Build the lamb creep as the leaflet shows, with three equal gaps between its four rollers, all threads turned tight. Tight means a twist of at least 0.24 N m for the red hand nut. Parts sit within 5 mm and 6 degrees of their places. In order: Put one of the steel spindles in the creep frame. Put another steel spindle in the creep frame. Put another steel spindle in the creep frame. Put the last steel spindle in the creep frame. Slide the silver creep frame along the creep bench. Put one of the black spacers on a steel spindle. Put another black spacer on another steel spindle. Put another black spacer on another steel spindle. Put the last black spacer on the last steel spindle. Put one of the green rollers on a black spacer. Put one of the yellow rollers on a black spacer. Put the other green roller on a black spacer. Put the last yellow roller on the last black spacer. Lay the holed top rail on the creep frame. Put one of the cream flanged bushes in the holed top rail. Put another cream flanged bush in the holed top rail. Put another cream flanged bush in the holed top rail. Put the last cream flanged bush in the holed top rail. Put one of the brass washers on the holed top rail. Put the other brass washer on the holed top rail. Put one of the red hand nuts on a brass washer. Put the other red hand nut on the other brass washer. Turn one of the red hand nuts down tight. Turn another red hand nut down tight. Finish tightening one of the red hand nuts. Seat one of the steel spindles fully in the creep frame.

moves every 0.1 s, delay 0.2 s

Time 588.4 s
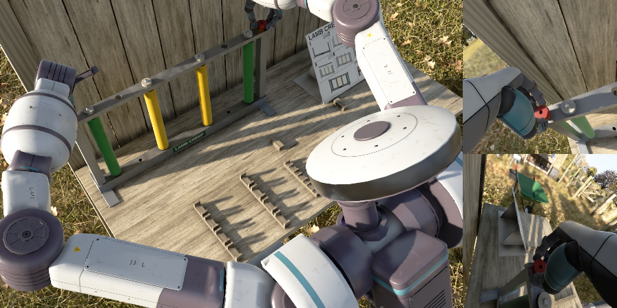C553 R522732566499600501600501505024t521533653i534576654m508577654e580675488 L376730461499600500573500432024t521465653i534419654m509422654e409675328

R500499501500499499500t501510498i499495499m500496499
R499499501500498500500t500499500i500501500m500500499
R499499501500496500500m500501500
R499499501500490500500t500499500e509491500
R498499501500481500500i500501500m500501500
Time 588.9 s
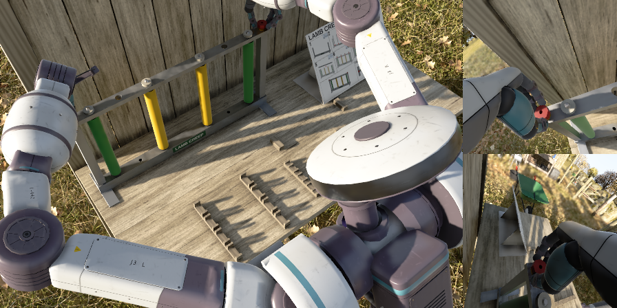C553 R522731566499600501600500507028t521530653i535578655m508579654e580675488 L376730461499600500573500432024t521465653i534419654m509422654e409675328

R498500500500469500500t500498500i500503500m500502500
R499501500500459500500t500495499i500509499m500507499e546482503
R500501500500454500500t501494499i499511499m501509499
R500500500500453501500t501498500i499508500m501507500e556488501
R500501500499453501500t500501501i499502501
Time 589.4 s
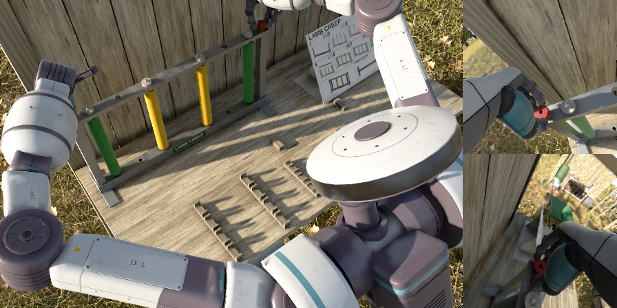C553 R521731566500600501579499561040t521526653i534586654m508586653e598667490 L376730461499600500573500432024t521465653i534419654m509422654e409675328

R500501500499453501500t500503501m500500501e556499499
R500501501500453501500
R500500500500456501500
R501501501500472502500e533509499
R500501501500489502500
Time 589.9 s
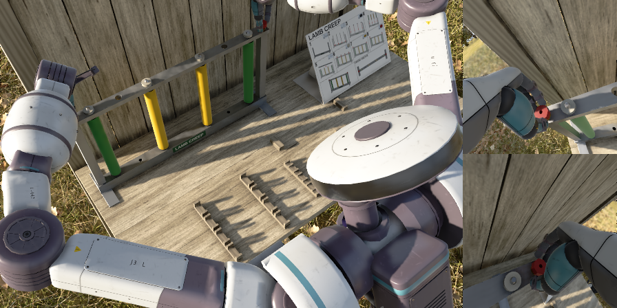C553 R522731565501600501503499600040t521528653i533588655m509588654e624668490 L376730461499600500573500432024t521465653i534419654m509422654e409675328

hold
R498500500
hold
hold
hold
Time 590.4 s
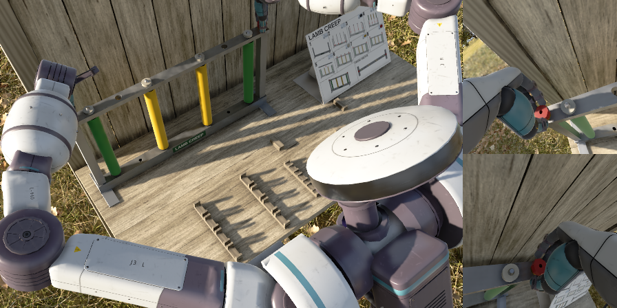C553 R521731565499600501499499600040t521528653i533588655m509588654e628669489 L376730461499600500573500432024t521465653i534419654m509422654e409675328

R499502501
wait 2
Lt498465486i496518494
hold
Rt500504500i500495500m500497500
R499500501t500505500i500493500m500495500
R499500502t500505500i500493500m500495500
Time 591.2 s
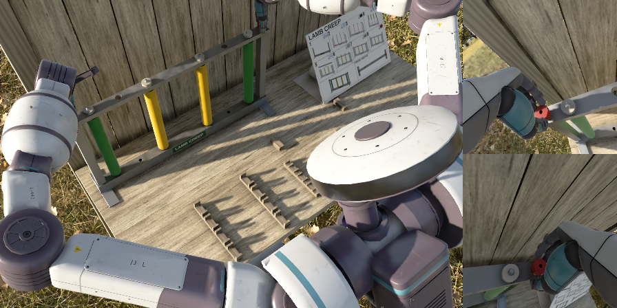C553 R521731566499600501499499600039t521528653i533587655m509588654e628669490 L376730461499600500573500432024t521465653i533419654m509422654e409675328

R499501503t500505500i500493500m500495500
Rt500500499i500493500m500495500
Ri500498499m500495500
R500501501t500501499m500495500
Ri500496499m500500499
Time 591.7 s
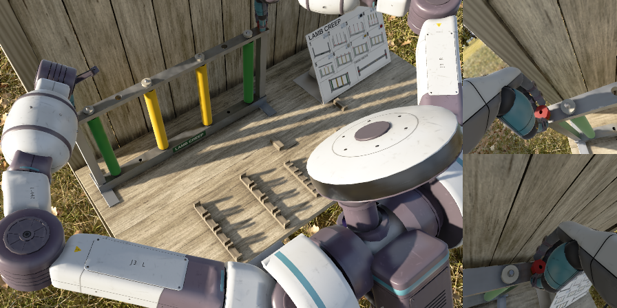C553 R521731566499600501499499600029t521530653i534579656m509581655e627669490 L376730461499600500573500432024t521465653i533418654m509422654e409675328

Rt501515497i499489498m500495498
Rt502526493i498484496m499490495
Rt502527492i497485495m499489495
R500500501499501500500t503528492i497484495m499489496
R500500501499503500500
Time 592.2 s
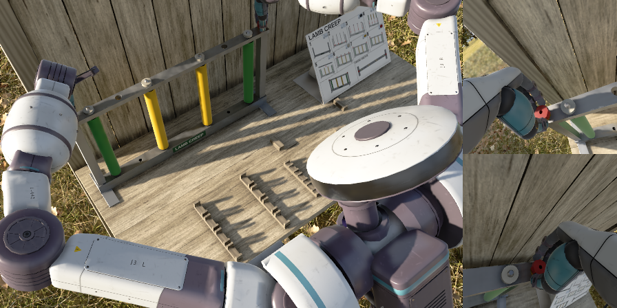C553 R521731566499600501499499600025t521532653i534577655m509577654e627669490 L376730461499600500573500432024t521465653i533418654m509422654e409675328

R500500501500507500500t503529491i497483494m500489496
R500500500500511499500t503531490i497483494m500489495
R500500501500513499500
R500500501500514500500t503527492i497485495m500491496e485494500
R500500500500515500500
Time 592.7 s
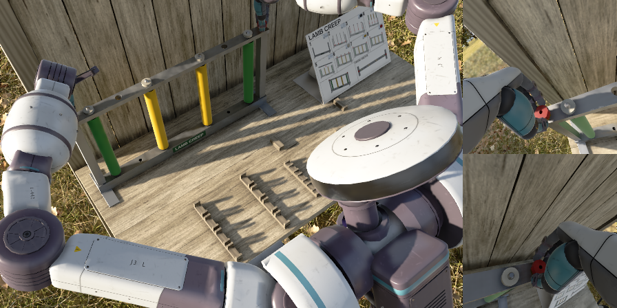C553 R521731566499600500511500599024t521532653i534577655m509577654e623668490 L376730461499600500573500432024t521465653i533419654m509422654e409675328

R500500500500515499500
R500500501500514499500
R500500501500514499500
R500500501500515500500
R500500500500515500500t504530490i497483494m499489495e484496499
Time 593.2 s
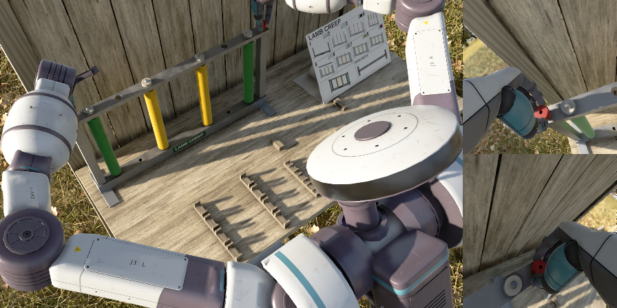C553 R521731566499600501536500593024t520532653i534577655m509577654e616667490 L376730461499600500573500432024t521465653i533419654m509422654e409675328

R500500500500514500500t504527492i497485495m499491496
R500500500500514499500t504530491i497483494m499489496
R500500501500514499500t504529491m500490496
R500500501499514499500i497484494
R501500500499515500500t504530491i497483494m500490496
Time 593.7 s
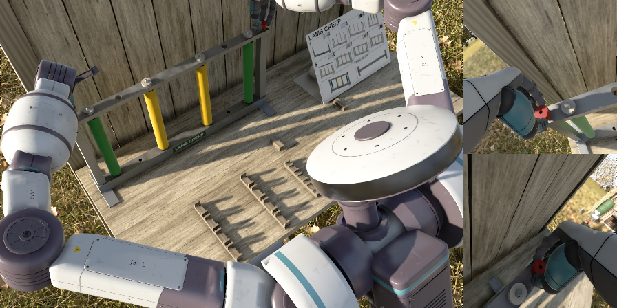C553 R522731566499600501561500579024t521532653i534577655m508577654e607667490 L376730461499600500573500432024t521465653i533419654m509422654e409675328

R501500500500515500500
R500500500500511499500t504529491i497484494
R500500500500505499500t505532489i497482493m500489495
Rt505534489m500488495
R500500501500500500500t505537487i496480493m500486494
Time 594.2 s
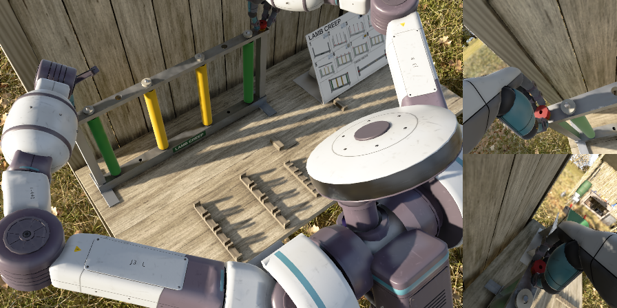C553 R522731566500600501576500565024t521532653i534576655m508577654e601668490 L376730461499600500573500432024t521465653i533419654m509422654e409675328

R500500501e499495498
Re498496499
hold
hold
R500500501500502500500
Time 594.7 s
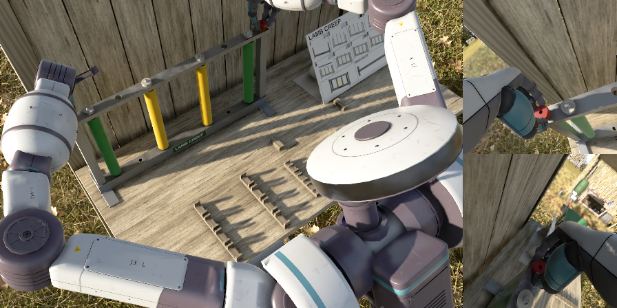C553 R522731566500600501576500565024t521532653i534576655m509576654e600667490 L376730461499600500573500432024t521465653i533419654m509422654e409675328

R500500500500504500500
R500500500500508500500
R500500500500512500500
R500500500500515500500
R500500500500515500500t505534488i497481493m499488495
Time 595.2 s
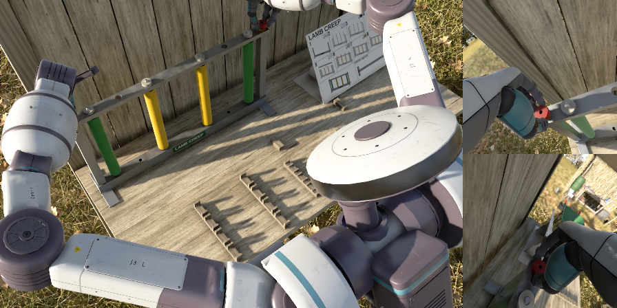C553 R522731566499600501583500556024t521532653i534576655m509577654e597668490 L376730461499600500573500432024t521465653i533419654m509422654e409675328

R500500500500514499500t505531490i497483494m499490496
R500500500499514499500t505527492i497485495m499492497
R500500501499514500500t505531490i496483494m499490496e483504498
R500500501500515500500t505530491i496483494
R500500500500515500500t505531490
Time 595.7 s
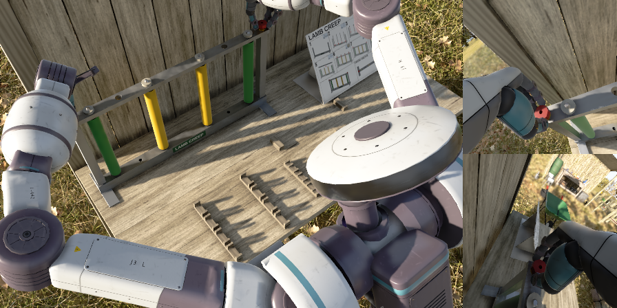C553 R522731566500600501594500535024t521532653i535576655m509577654e588671489 L376730461499600500573500432024t521465653i533419654m509422654e409675328

R500500500500514499500t506534488i496481493m500488495
R500500500500514499500t505529491i497484494m500491496
R500500500500513500500t505533489i497482493m500490495
R500500501500509500500t504527492i497484495m500492497
Rt505531490i496483494m500490496
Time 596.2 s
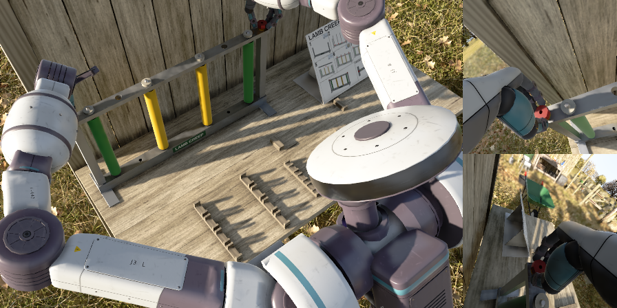C553 R522731566500600501600500510024t521532653i535576655m509576654e580675488 L376730461499600500573500432024t521465653i533419654m509422654e409675328

Rt505534488i496481493m499489495
Rt506538486i496479492m499486494
Rt504529491i497484494m499490496
Rt501510498i498495499m500497499
R500500501500499500500t500499500i499501500m501500500
